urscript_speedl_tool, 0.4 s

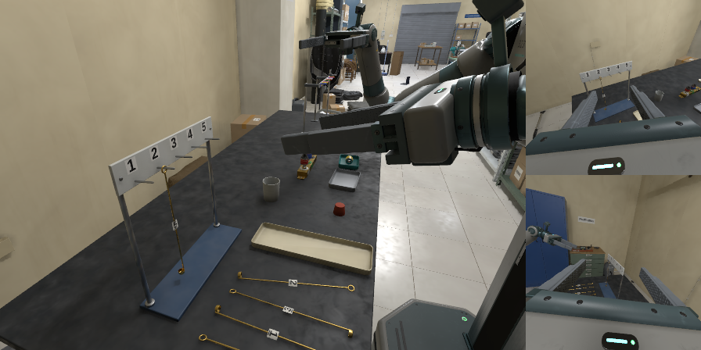R 171 27 902, -69 7 -72, -72 1 69, 128. L 64 119 363, -70 31 64, 66 -6 75, 79. Camera 528, -1 44 90, 100 1 0

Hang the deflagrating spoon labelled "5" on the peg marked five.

speedl(in_tool([0.000, 0.000, 0.000, 0.00, 0.00, 0.00]), a=5) # right
rq_move(0) # right
speedl(in_tool([-0.042, -0.039, 0.222, 0.29, -0.26, -0.09]), a=5) # left
rq_move(118) # left
